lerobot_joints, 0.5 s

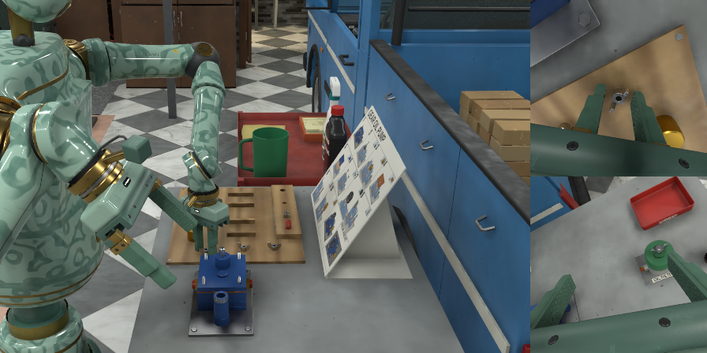R joints -5 61 53 141 120 -127 -98, 352 -431 345, 68 -2 -73, -15 -98 -12, 110. L joints 95 28 -129 116 -128 66 -55, 352 139 15, 1 1 -100, -76 65 0, 31. Torso joints 381. Base. Camera 438 -1152 763, 3 91 -40, 100 -3 1
{"right_j1.pos": -4.9, "right_j2.pos": 60.8, "right_j3.pos": 52.8, "right_j4.pos": 140.7, "right_j5.pos": 120.1, "right_j6.pos": -126.6, "right_j7.pos": -98.4, "right_grip.pos": 100, "left_j1.pos": 94.8, "left_j2.pos": 28.4, "left_j3.pos": -128.8, "left_j4.pos": 115.8, "left_j5.pos": -128.3, "left_j6.pos": 66.0, "left_j7.pos": -54.6, "left_grip.pos": 28, "t1.pos": 381.0, "forward.pos": 0.0, "left.pos": 0.0, "turn_left.pos": 0.0}

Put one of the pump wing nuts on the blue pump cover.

{"right_j1.pos": -4.9, "right_j2.pos": 60.9, "right_j3.pos": 52.8, "right_j4.pos": 140.8, "right_j5.pos": 120.1, "right_j6.pos": -126.6, "right_j7.pos": -98.3, "right_grip.pos": 100, "left_j1.pos": 94.7, "left_j2.pos": 28.5, "left_j3.pos": -128.9, "left_j4.pos": 116.2, "left_j5.pos": -129.0, "left_j6.pos": 65.9, "left_j7.pos": -54.0, "left_grip.pos": 0, "t1.pos": 381.0, "forward.pos": 0.0, "left.pos": 0.0, "turn_left.pos": 0.0}
